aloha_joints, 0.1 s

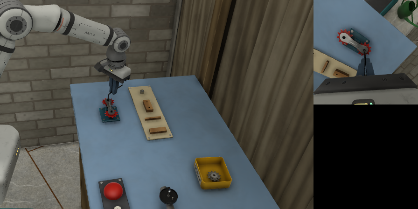R joints -29 24 94 3 64 -23, 522 270 78, -5 2 -100, -78 63 5, 3. Torso joints 358. Camera 529 -864 910, 12 78 -61, 99 -7 11
[-0.511, 0.417, 1.636, 0.048, 1.117, -0.401, 0.03, 0.358]

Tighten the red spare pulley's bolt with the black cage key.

[-0.489, 0.422, 1.631, 0.054, 1.110, -0.077, 0.00, 0.358]
